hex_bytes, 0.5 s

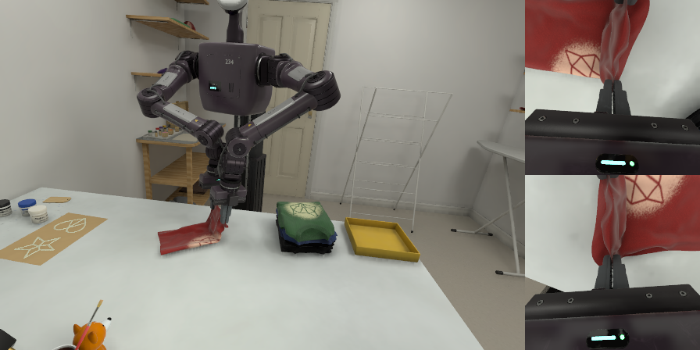R -149 465 912, -2 99 -13, -86 -9 -50, 2. L -97 464 813, -12 99 4, 86 8 50, 2. Base. Camera 548, 2 34 94, 100 -7 0

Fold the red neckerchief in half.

80096372D851810811FFF82F6897327A07F37F8F3F800800800
